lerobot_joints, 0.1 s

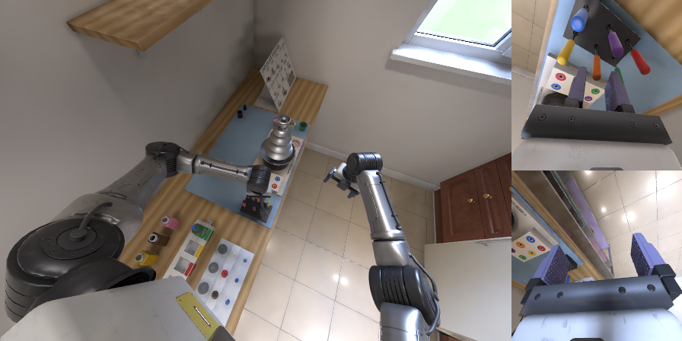R joints 58 5 -58 57 49 -93 41, 628 -45 1031, 0 0 -100, 0 -100 0, 94. L joints 41 43 -72 110 52 -86 101, 408 193 958, 0 0 -100, -62 79 0, 30. Torso joints 612. Base. Camera 209 41 1662, 36 30 -88, 64 -77 0
{"right_j1.pos": 58.3, "right_j2.pos": 5.3, "right_j3.pos": -58.4, "right_j4.pos": 57.0, "right_j5.pos": 48.6, "right_j6.pos": -93.1, "right_j7.pos": 41.4, "right_grip.pos": 100, "left_j1.pos": 41.4, "left_j2.pos": 43.2, "left_j3.pos": -72.3, "left_j4.pos": 110.4, "left_j5.pos": 52.1, "left_j6.pos": -85.6, "left_j7.pos": 101.2, "left_grip.pos": 32, "t1.pos": 612.1, "forward.pos": 0.0, "left.pos": 0.0, "turn_left.pos": 0.0}

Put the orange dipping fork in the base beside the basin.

{"right_j1.pos": 58.3, "right_j2.pos": 5.3, "right_j3.pos": -58.4, "right_j4.pos": 56.9, "right_j5.pos": 48.6, "right_j6.pos": -93.1, "right_j7.pos": 41.3, "right_grip.pos": 100, "left_j1.pos": 39.6, "left_j2.pos": 42.2, "left_j3.pos": -73.0, "left_j4.pos": 107.2, "left_j5.pos": 50.2, "left_j6.pos": -83.0, "left_j7.pos": 100.0, "left_grip.pos": 32, "t1.pos": 612.1, "forward.pos": 0.0, "left.pos": 0.0, "turn_left.pos": 0.0}
